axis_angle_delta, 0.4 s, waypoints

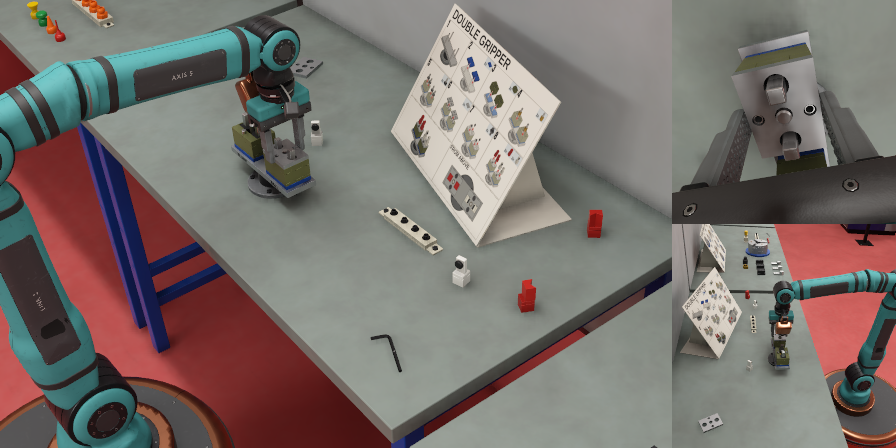R 558 23 112, 0 0 -100, -100 0 0, 56. Base. Camera -164 -1333 1119, 41 67 -62, 82 -57 -8

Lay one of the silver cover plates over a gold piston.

position: 0.0 0.0 -0.2; rotation: 0.01 -0.14 -0.99 0.5; gripper: 7.6
base: 0.0 0.0 0.0
